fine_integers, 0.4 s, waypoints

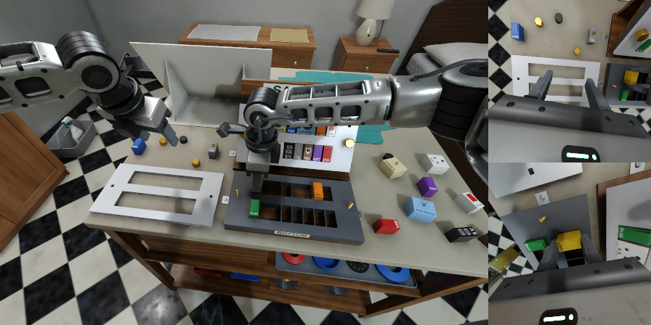R 449 -92 66, 0 0 -100, 96 -26 0, 43. L 507 127 179, 31 -14 -94, -39 -92 0, 62. Base. Head -8 48. Camera 118 -11 506, 66 -9 -75, -14 -99 0
44910,-9239,6570,24947,19058,56,4277,50663,12734,17913,29650,-6061,5160,6234,0,0,0,-1403,8437

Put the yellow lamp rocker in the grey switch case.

44883,-9221,5501,24937,19060,65,3284,50665,12765,17921,29649,-6062,5160,6234,-7,1,5,-1409,8436
